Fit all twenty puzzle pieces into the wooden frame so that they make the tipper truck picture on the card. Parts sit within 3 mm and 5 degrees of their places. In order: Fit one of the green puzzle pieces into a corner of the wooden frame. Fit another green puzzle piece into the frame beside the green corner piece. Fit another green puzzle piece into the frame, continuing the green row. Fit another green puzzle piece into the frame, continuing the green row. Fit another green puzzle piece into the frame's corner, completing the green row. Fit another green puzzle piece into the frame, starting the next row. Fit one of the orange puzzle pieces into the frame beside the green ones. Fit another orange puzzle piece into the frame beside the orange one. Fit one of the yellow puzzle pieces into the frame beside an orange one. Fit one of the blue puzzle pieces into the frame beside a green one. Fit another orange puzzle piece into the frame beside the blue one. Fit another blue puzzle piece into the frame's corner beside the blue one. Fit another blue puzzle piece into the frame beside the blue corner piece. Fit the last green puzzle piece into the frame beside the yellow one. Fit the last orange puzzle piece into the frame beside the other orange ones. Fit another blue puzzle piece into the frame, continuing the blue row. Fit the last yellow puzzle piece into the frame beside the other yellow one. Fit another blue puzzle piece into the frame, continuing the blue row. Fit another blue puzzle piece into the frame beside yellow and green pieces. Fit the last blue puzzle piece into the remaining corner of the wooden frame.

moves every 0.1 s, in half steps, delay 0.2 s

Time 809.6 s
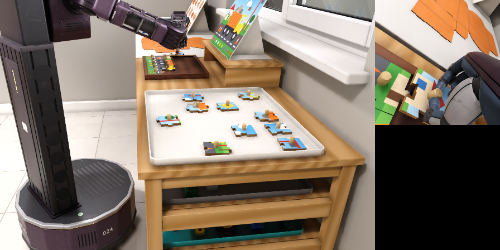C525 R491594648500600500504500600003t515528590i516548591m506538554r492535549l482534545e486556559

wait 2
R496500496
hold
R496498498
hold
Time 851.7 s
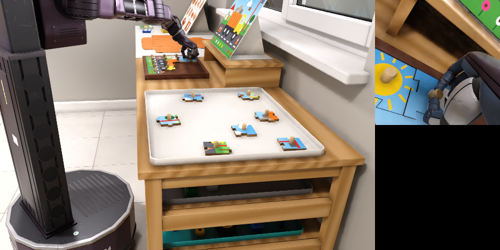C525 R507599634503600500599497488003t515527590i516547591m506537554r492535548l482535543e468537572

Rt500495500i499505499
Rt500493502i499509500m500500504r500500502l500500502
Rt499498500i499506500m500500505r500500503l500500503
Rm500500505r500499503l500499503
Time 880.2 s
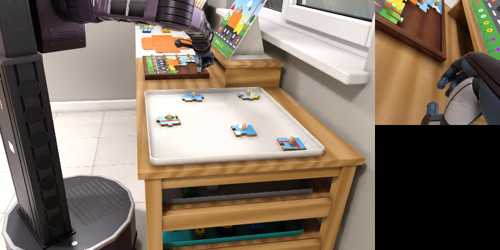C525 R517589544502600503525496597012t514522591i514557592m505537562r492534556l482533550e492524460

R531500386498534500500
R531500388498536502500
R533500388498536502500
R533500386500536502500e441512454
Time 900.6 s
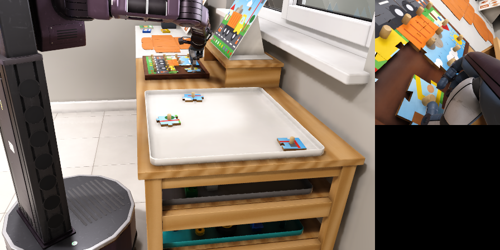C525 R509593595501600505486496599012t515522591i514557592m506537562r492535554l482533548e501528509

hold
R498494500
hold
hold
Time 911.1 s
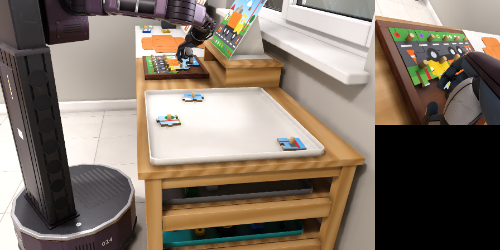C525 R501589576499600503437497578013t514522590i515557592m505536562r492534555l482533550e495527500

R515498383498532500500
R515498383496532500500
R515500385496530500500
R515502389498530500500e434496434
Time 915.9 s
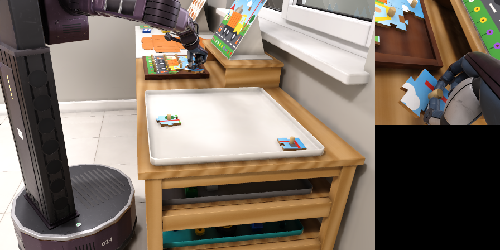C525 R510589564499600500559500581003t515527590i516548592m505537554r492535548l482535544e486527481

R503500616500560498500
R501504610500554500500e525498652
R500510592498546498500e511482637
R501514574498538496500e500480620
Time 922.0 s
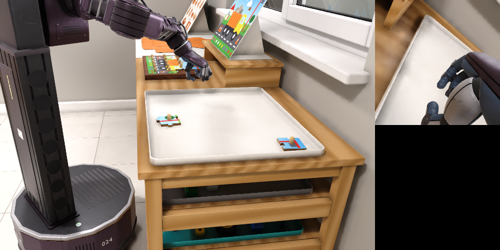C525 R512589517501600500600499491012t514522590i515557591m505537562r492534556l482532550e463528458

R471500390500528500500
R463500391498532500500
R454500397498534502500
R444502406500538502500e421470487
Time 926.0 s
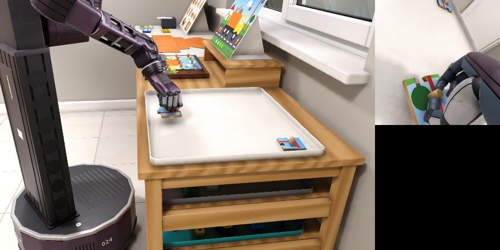C525 R490594470500600500580500441002t515528590i516548592m505537558r492534553l483533547e426516446

R526494592500432500500
R524498592500432500500
R520500593500432500500m500501499r500501499l500501499
R518500593502434500500e553500511
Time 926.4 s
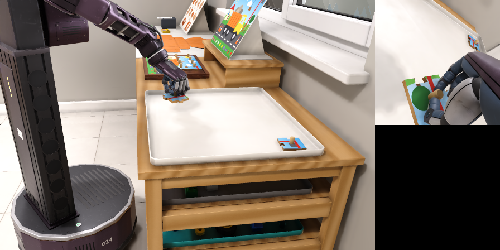C525 R495589486500600500597500477002t515528590i515548592m506537555r492533550l482533545e432512447

R518500593502434500500e559500516
R516500591502434500500e563496520
R514500593502432500500r499501499l500501499e566500526
R512500593502434500500e568502530
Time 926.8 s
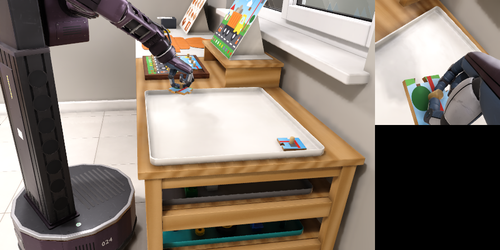C525 R499589504500600500597500524003t515528590i515548592m506538554r492534549l482534544e444511450

R510500593500434500500
R508500591500434500500
R506500595502432500500
R506500593502434500500
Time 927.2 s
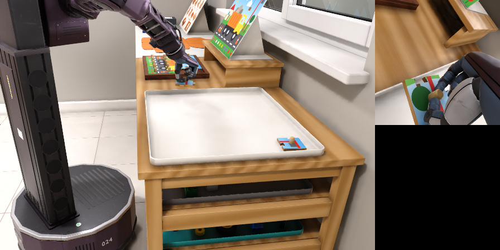C525 R501589523499600500576501565003t515528590i515548592m506538554r491535549l482535543e458511456

R504500592500434500500
R502500592500434498500
R498498592502434500500
R496498592502432500500
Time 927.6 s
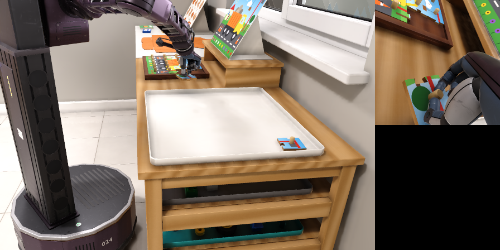C525 R503589541499600499539501592003t515528590i515548592m506538554r491535549l482535543e472517465

R494498594502432500500
R492500594500432498500e555570590
R492500596500434498500e552560601
R490500592500436498500
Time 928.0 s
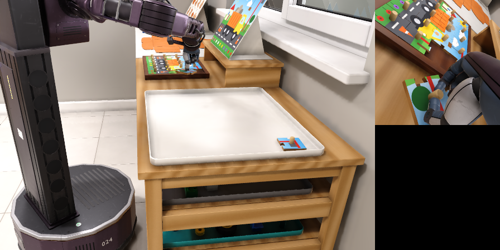C525 R502589560498600500493500600003t515528590i515548592m506538554r491535549l482535543e483532477

R489500587500438500500
R489502579500442500500
R490508569500452500500e520518595
R491518550500466498500e514500567
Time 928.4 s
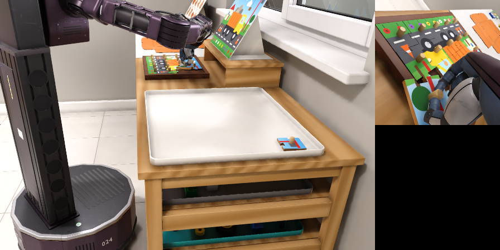C525 R501589578499600499450500586003t515528590i515548592m506538554r491535549l482535543e492543498

R494524530500478498500e509492543
R497520514500488498500e505494522
R498510506
hold
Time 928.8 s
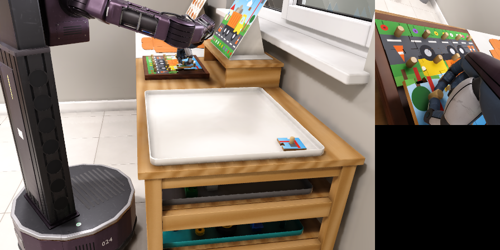C525 R499593589499600499428500570003t515528590i515548592m506538554r491535549l482535543e495545514

hold
hold
hold
hold
R496498498
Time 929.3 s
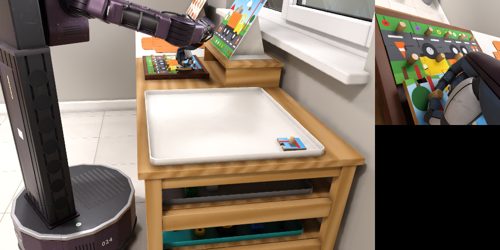C525 R499594590499600499427500568003t515528590i515548592m506538554r491535549l482535543e495545515

hold
R496498498
hold
Rt501504499i501495497
hold
R498500500502500502500
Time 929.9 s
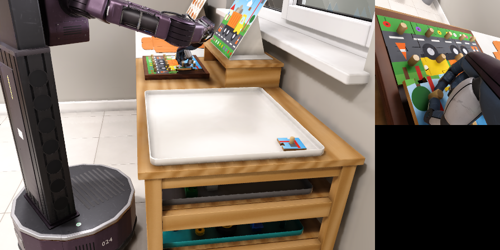C525 R499594589499600499427500568003t515528590i515548592m506538554r491535549l482535543e495545514

R498502500508496506500
R498506500511494509500
R498508500510496507500
R498508502
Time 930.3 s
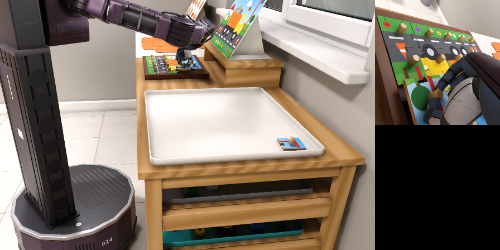C525 R499594589497600501427497568003t515527590i515548591m506538554r491535549l482535543e495545514

R498506502
R498506500
R498508500
R498510500
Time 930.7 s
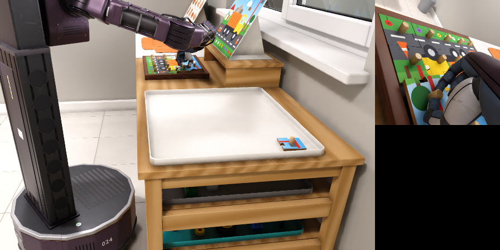C525 R499596590494600505425492566003t515527590i515547591m506538554r491535549l482535543e495547514

hold
hold
hold
R498502500500498500500
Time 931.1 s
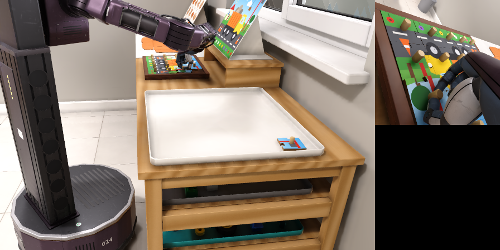C525 R499598590494600505426492566003t515527590i515547591m506538554r491535549l482535543e494548514

R498506502500496500500t500503499i501497498
R498506502500496500500t500501500i500499500
Rt500499500i500501500
Rt500496500i499503500
Rt500494501i499505500
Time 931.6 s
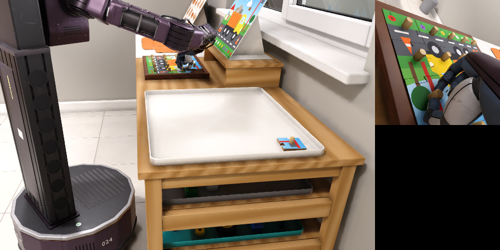C525 R499599590494600505424492565003t515527590i516548592m506538554r491535549l482535543e494548515

R498500500t500493500i499508499m500499504r500500502l500500502
Rt499498500i499506500m500500505l500499503
Rm500500505r500499505
Rm500500504l501498503
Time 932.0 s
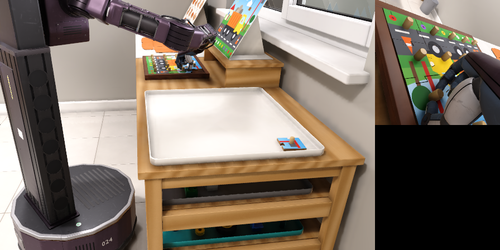C525 R499599590494600505424492565011t515521591i515553592m506537555r491535549l482535544e494548515

Rt500501500m500499503r500499504l501499503
R498496500r500500502l501499503
R498486500
R498474500r500500501l500500501
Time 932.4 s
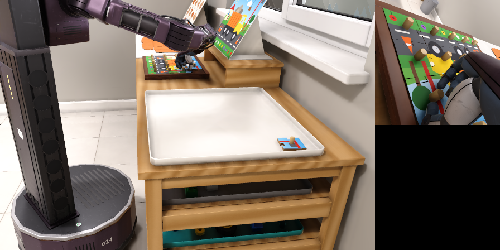C525 R499599590494600505424492565012t514522591i514557592m506537561r491534554l482533548e494548515

R498462500m500500501
R498456502e508472497
R498462502e508470497
R498472500e506476496
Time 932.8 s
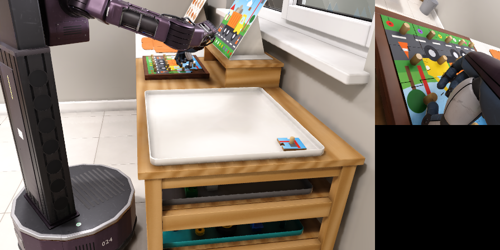C525 R499595590494600505424492565012t514522591i514557592m506536562r491534556l482532550e495547514

R498486500
hold
hold
B499499500
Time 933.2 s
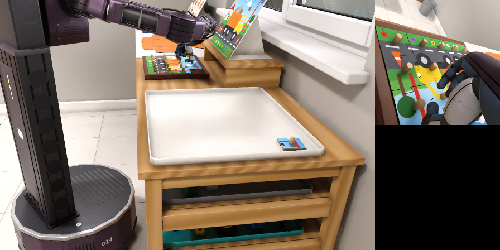C525 R499589590494600505424492565012t514522591i514557592m506536563r491534556l482532550e496542514

B496494500
B490485500
B482474501
B474465501
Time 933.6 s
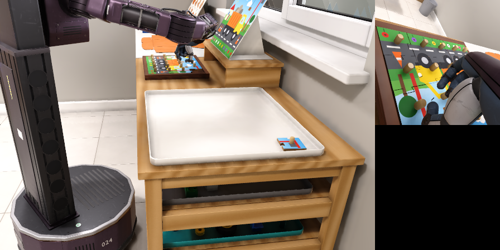C525 R499589588494600505424492565012t514522591i514557592m506536563r491534556l482532550e496542513

B468457501
B465451501
B464449501
B463448501
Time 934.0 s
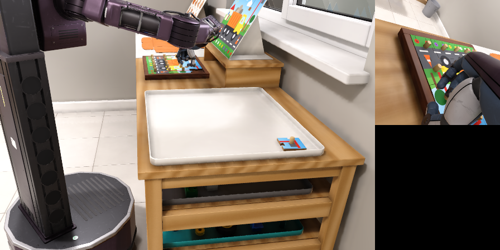C525 R501589569494600505424492564012t514522591i514557592m506536563r491534556l482532550e498542496

B463449501
B467454501
B472461501
B478469501
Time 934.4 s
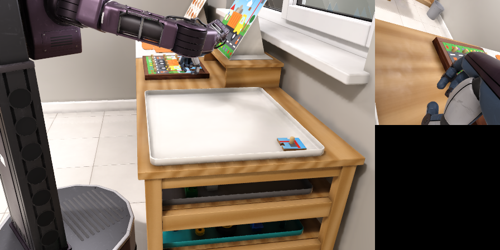C525 R505589542494600505424492564012t514522591i514557592m506536563r491534556l482532550e502542470

B485479500
B493491500
hold
hold
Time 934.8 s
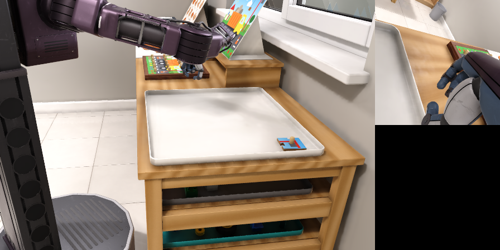C525 R507589528494600506424492564012t514522591i514557592m506536563r491534556l482532550e505542454

hold
hold
hold
hold
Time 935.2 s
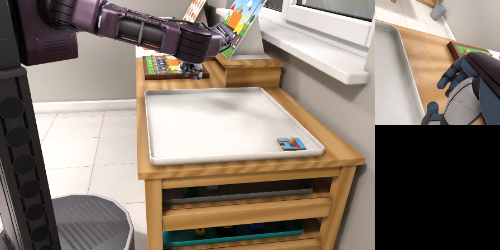C525 R507589529494600505424492564012t514522591i514557592m506536563r491534556l482533550e505542453

hold
R493498488500510500500
R488498471500522498500
R485498449498536498500
R486498433498546500500
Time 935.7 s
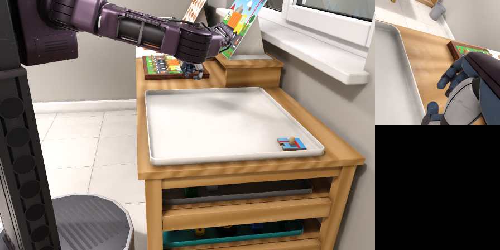C525 R506589528494600505425492566012t514522591i514557592m506536563r491534556l482533550e504542452

R497500414498556500500
R510498402500562500500
R526498397500562500500
R538498398498558500500
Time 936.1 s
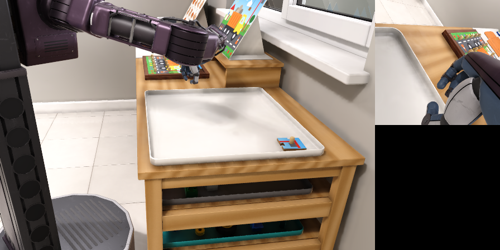C525 R505589516497600505448494585012t514522591i514557592m506536563r491534556l482533550e500538433

R550500401496554500500
R558500403498552500500
R564500408498548500500
R568500412498544500500
